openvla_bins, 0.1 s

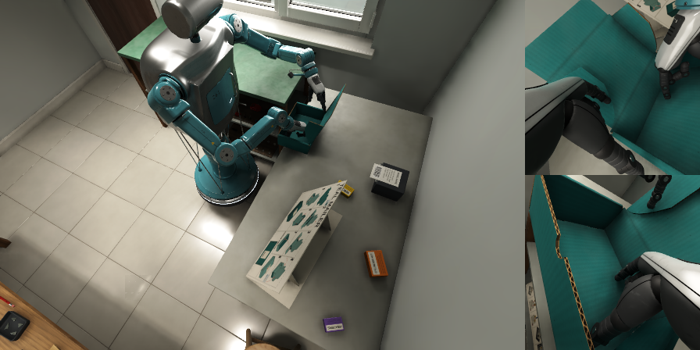R 174 -186 1277, 6 51 86, 98 -19 5, 67, tips 15 -9 124, 14 103 124, 6 44 73. L 267 -344 1254, 17 66 73, -49 -58 64, 72, tips 15 13 123, 17 -105 123, 6 -43 74. Base. Camera 1805, -6 -51 -86

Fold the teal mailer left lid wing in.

128 128 128 128 128 128 172 128 128 128 128 128 128 128 128 128 128 128 128 128 128 128 191 128 128 128 128 130 129 128 128 128 128 128 128
